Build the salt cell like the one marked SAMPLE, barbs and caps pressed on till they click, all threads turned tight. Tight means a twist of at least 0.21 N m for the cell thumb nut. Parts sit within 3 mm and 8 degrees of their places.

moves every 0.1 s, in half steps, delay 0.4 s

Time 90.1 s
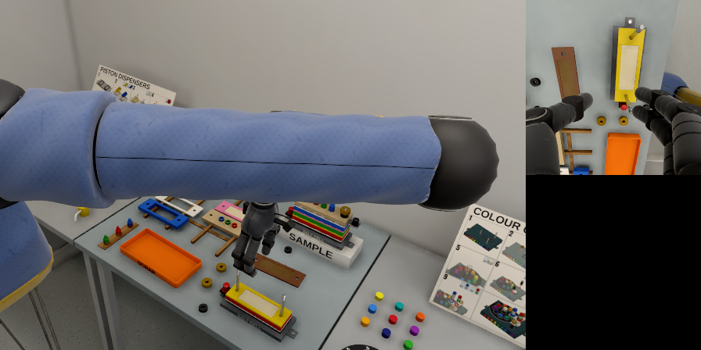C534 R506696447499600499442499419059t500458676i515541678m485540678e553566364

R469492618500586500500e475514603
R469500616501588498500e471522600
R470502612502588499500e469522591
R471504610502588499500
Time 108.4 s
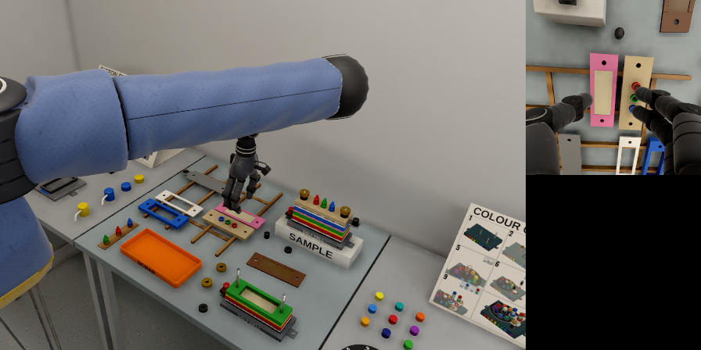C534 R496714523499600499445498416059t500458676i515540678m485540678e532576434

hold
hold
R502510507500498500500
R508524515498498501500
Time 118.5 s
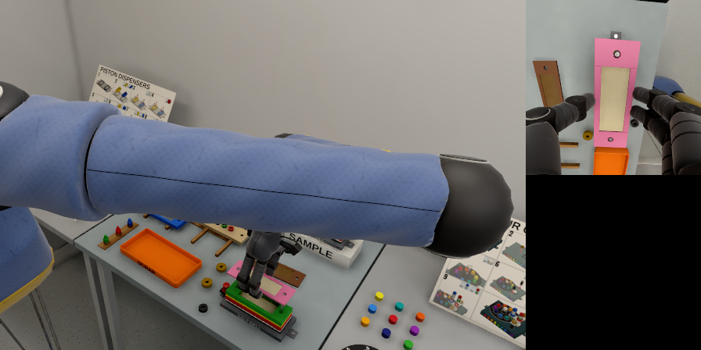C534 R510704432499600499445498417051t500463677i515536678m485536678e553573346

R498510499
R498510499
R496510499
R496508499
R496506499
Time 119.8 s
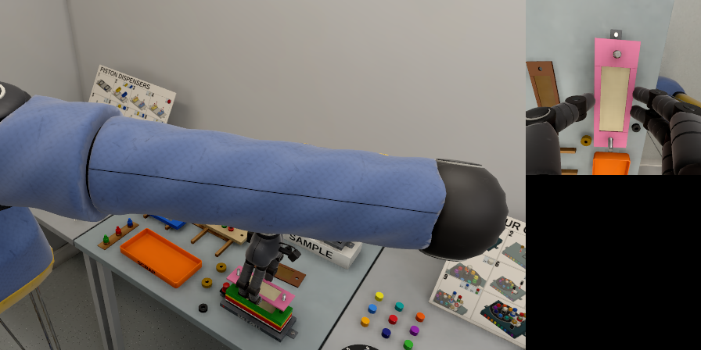C534 R510709432499600499445498417051t500463677i515536678m485536678e553575347

R496532499
R496520499
R498508499
Rt500508498i500495499m500494499
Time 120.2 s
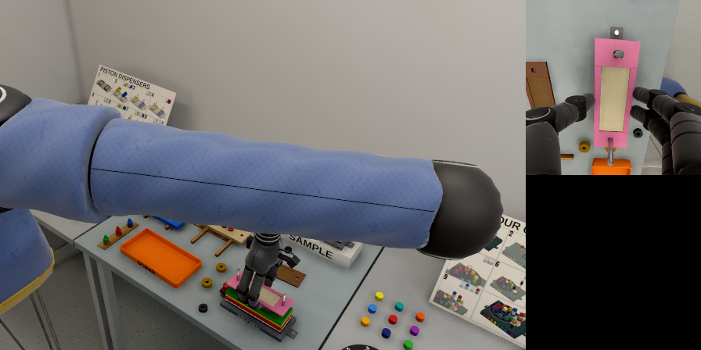C534 R510715432499600499445498417051t500463677i515536678m485536678e553576349

Rt500503500i500498500m500498500
R496498499t500499500i500501500m500501500
Rt500498500i500502500m500502500
Rt500497500i500503500m500503500
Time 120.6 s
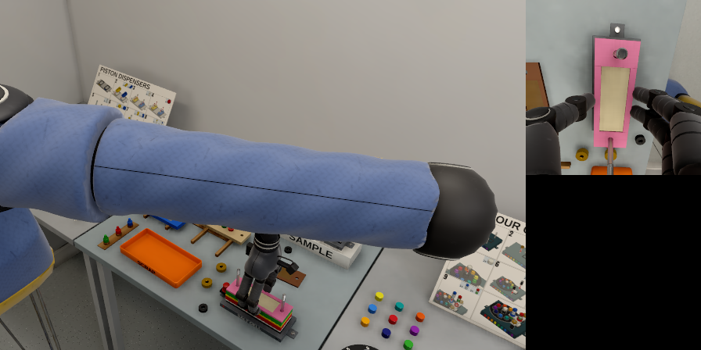C534 R510720432499600499445498417051t500463677i515536678m485536678e553579351

Ri500503500
Rt500498500i500502500m500502500
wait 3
R498478499
R496456501
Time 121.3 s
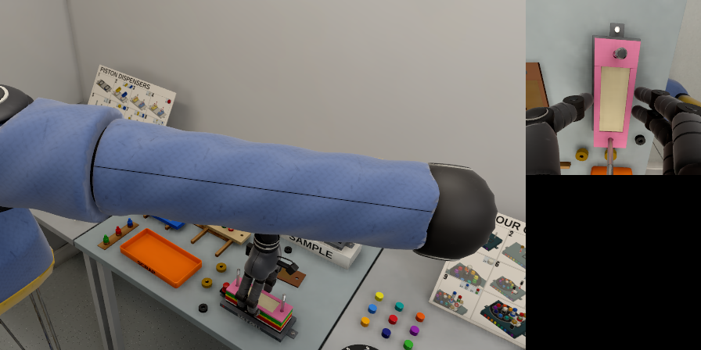C534 R509720432499600499445498417059t500458677i515540678m485540678e553579351

R489432510
R480418520
R465416538
R451424553
R440440569e501468589
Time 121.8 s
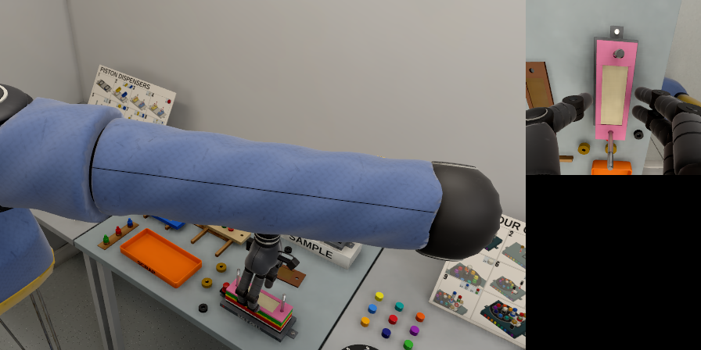C534 R509714432499600499445498417059t500458677i515540678m485540678e553577349

R437458574e497472605
R431470579e494480608
R427480578e490492607
R427486580e482498613
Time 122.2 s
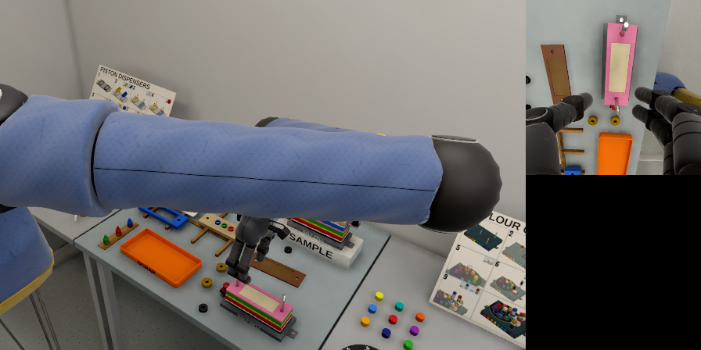C534 R502697441499600499445499417059t500458677i515540678m485540678e553571356

R427496578e479502608
R429502578e474504607
R428504582502500499500
R429510580
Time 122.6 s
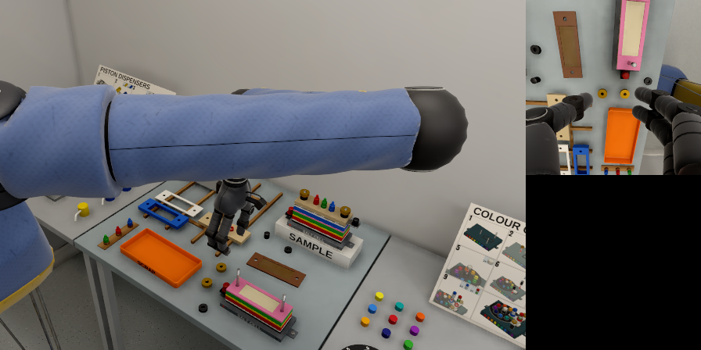C534 R488692458499600499445498417059t500458677i515540678m485540678e552566380

R427512580
R430516576e459520592
R429520578502498501500e452520593
R432522577e452522588
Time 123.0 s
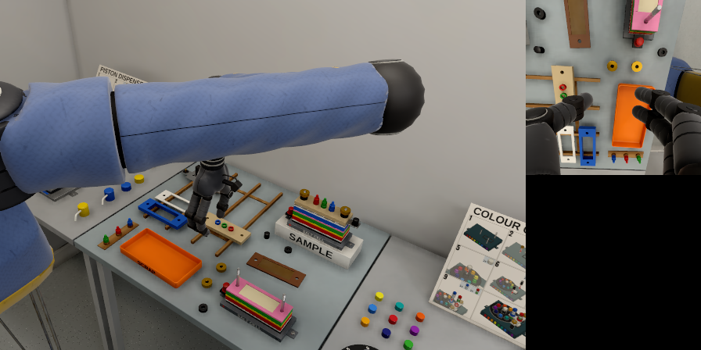C534 R473693476500600499445499417059t500458677i515540678m485540678e546566406

R432526575e449526584
R432530577
R432532575502500499500
R434536576
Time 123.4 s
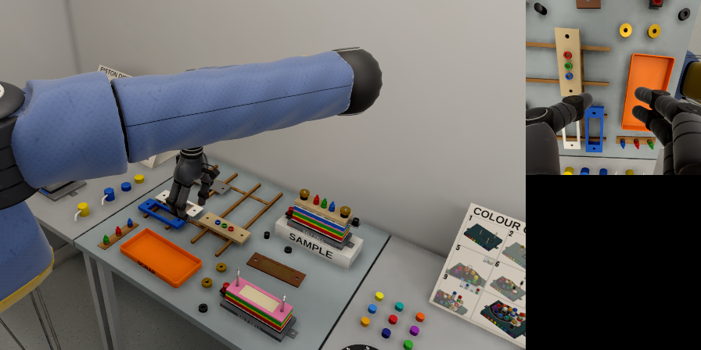C534 R459698493500600499445499416059t500458677i515540678m485540678e536570429

R435542572
R441548565e440538561
R451548553
R467544537
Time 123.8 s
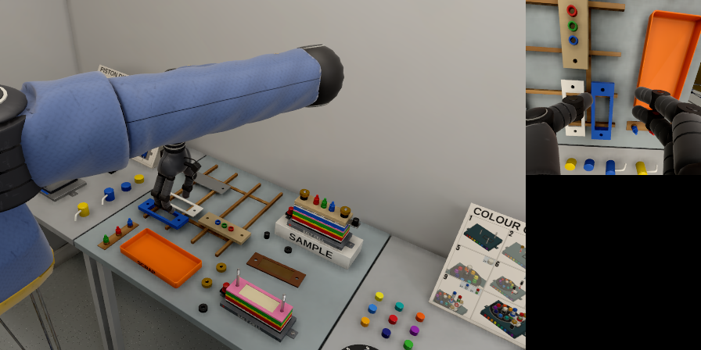C534 R445705510500600499445499416059t500458677i515540678m485540678e523576447

R481538518
R495520505
hold
hold
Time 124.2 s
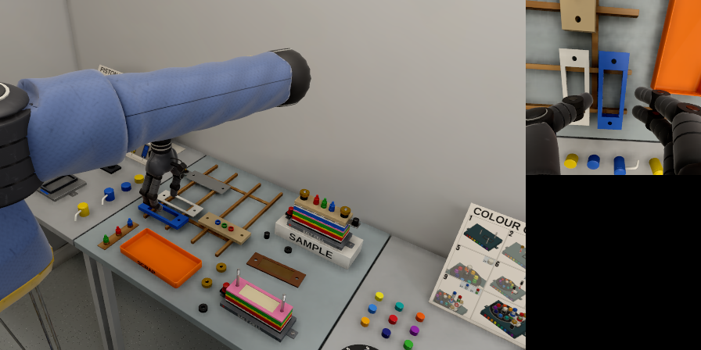C534 R434715523500600499445499416059t500458677i515540678m485540678e510584461

R496498499
R496500501
R496510499
R498524499498500501500
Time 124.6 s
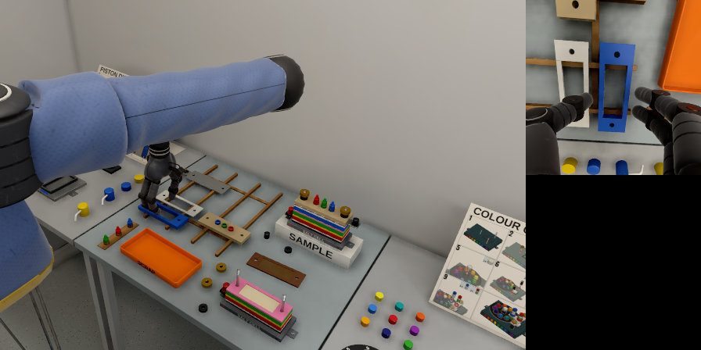C534 R433719524500600500445500416059t500458677i515540678m485540678e507588463

R498534499
R496536499498500501500
R496530499
R496520499
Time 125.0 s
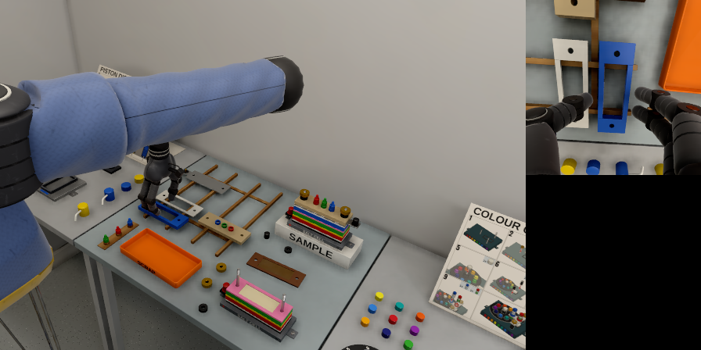C534 R432721524500600500445500416059t500458677i515540678m485540678e507588463

R498508499
hold
Rt500498500
Rt500504500i500496500m500496500
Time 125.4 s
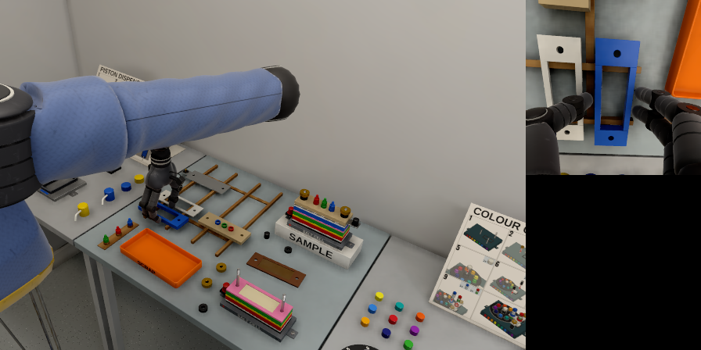C534 R432728524499600498445497416059t500459677i515540678m485540678e506594464

Rt500505500i500495500m500495500
Rm500495500
Rt500501500i500499500m500499500
Rt500508498i500495499m500494499
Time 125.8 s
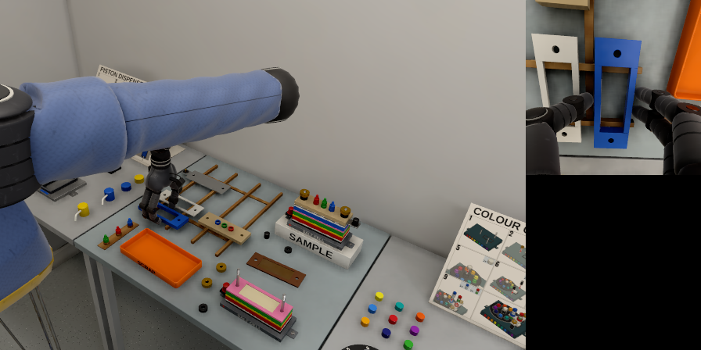C534 R432729524499600498445498416058t500459677i515540678m485540678e506595463

Rt500516496i500489498m500489497
Rt500521494i500485496m500484496
R496490499
R496480499i500484496m500484496
R498468499t500520495
R498464499
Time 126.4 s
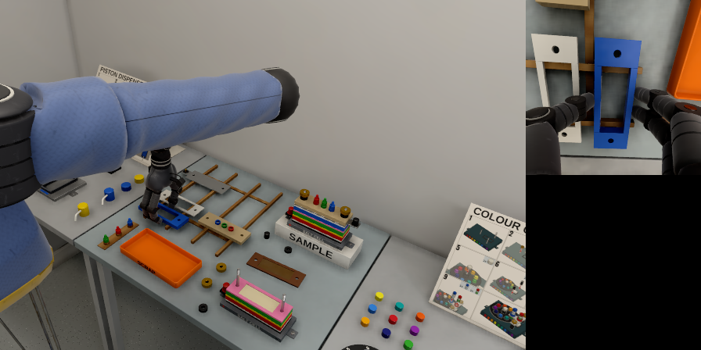C534 R433729524499600498445498416051t500463676i515537678m485537678e506595463

R496466499e504476501
R496472499
R496482499
hold
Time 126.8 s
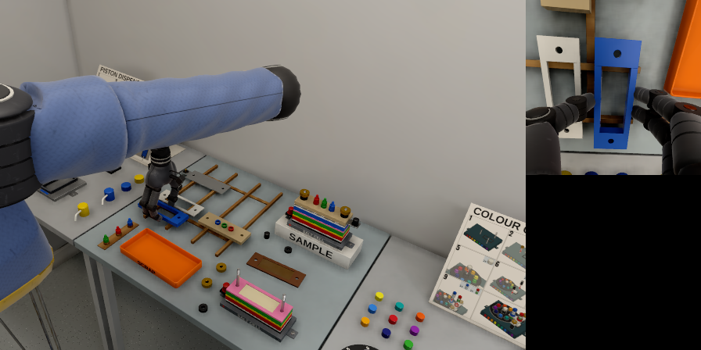C534 R433726524499600498445498416050t500464676i515536678m485536678e506593463

hold
R498498499
R499494498
R504480493
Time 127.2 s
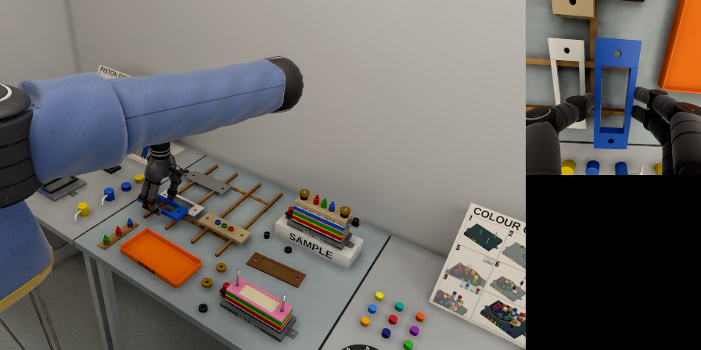C534 R432720524499600498445498416050t500464676i515536678m485536678e507588463

R510466484
R526454465
R541448447
R554448436
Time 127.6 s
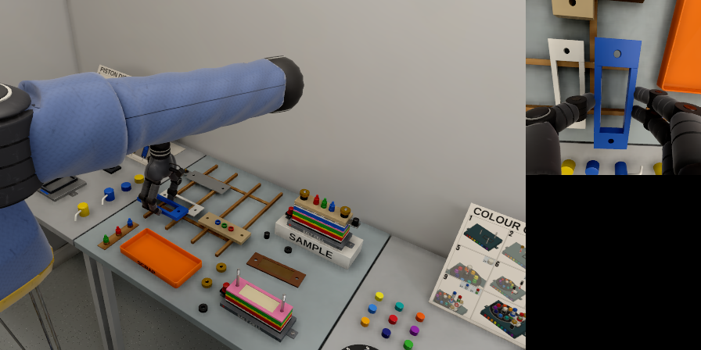C534 R433720524499600498445498416050t500464676i515536678m485536678e507588463

R559456427e564464430
R562460423
R562464423
R564466422
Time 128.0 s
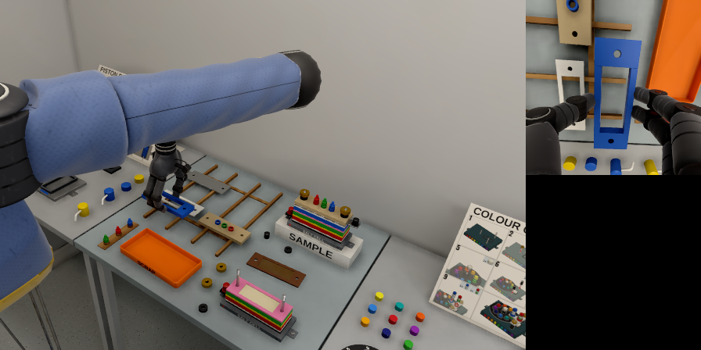C534 R440710516499600499445498416050t500464676i515536678m485536678e515583456

R565470420
R564472422e554476407
R565472420498502499500e551476402
R562474421e548478399
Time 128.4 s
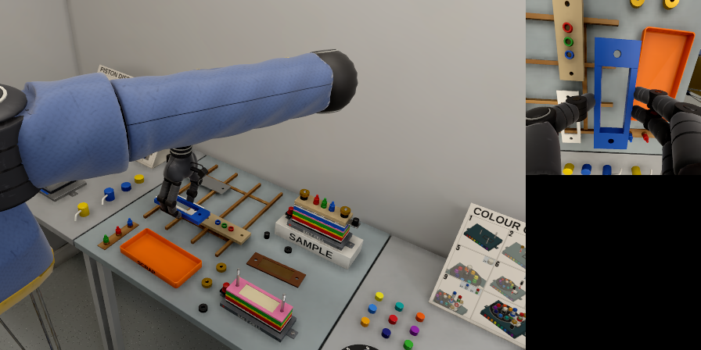C534 R453702499499600499445498416050t500464676i515536678m485536678e528576440

R565478420e542482395
R565480420
R565482420498500501500
R567482419
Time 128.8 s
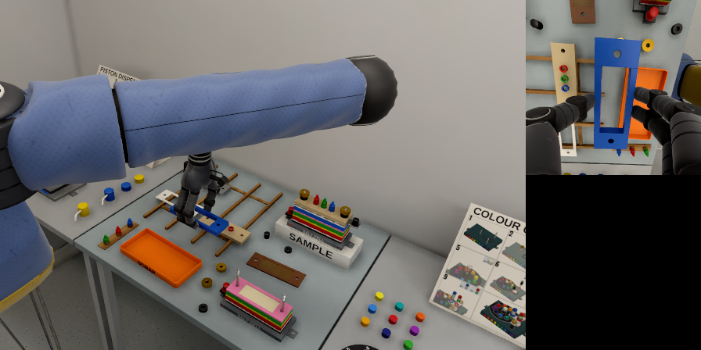C534 R468697482499600499445498417050t500464676i515536678m485536678e540570420

R565484420e523492384
R565488420e516492384
R565492420498502499500e514496377
R567496419
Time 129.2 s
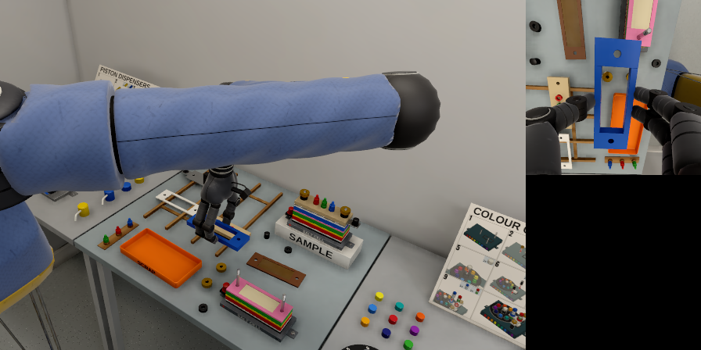C534 R482693465498600498445497417050t500464676i515536678m485536678e549567396

R565502420
R557518426
R547526440
R528532466e496512460
